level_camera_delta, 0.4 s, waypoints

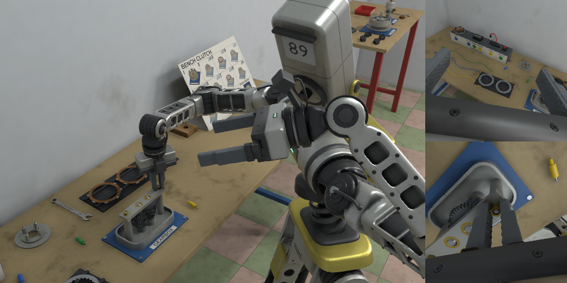R -171 830 1058, 0 100 0, 89 0 46, 12. L 0 385 606, -95 29 15, 18 11 98, 110. Base. Camera 956, 0 54 84, 100 1 0

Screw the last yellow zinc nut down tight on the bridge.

R501502499500502500514 L500500500 B500500500
